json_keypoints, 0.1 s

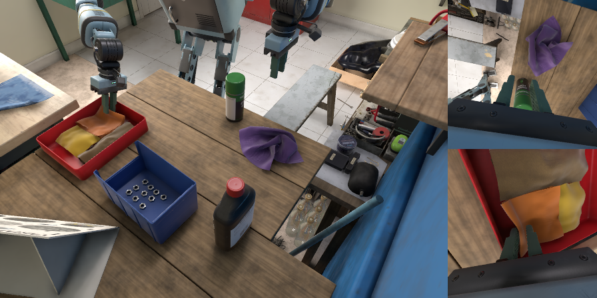R 677 -42 52, 35 -8 -93, 90 -25 36, 16. L 509 500 234, 1 0 -100, 97 -26 1, 31. Base. Camera 1273 636 750, -61 -25 -75, -37 93 -1
{"right": {"points": [635.5, -32.7, 163.9, 660.9, -37.4, 45.3, 693.5, -46.6, 58.2]}, "left": {"points": [508.2, 500.1, 354.2, 533.3, 493.4, 234.4, 484.5, 506.6, 234.1]}, "base": [0.0, 0.0, 0.000]}

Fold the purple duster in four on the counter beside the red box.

{"right": {"points": [630.8, -31.4, 176.1, 656.0, -36.0, 57.5, 688.6, -45.2, 70.3]}, "left": {"points": [508.2, 499.9, 354.1, 533.3, 493.1, 234.3, 484.5, 506.3, 234.0]}, "base": [0.0, -0.1, 0.000]}
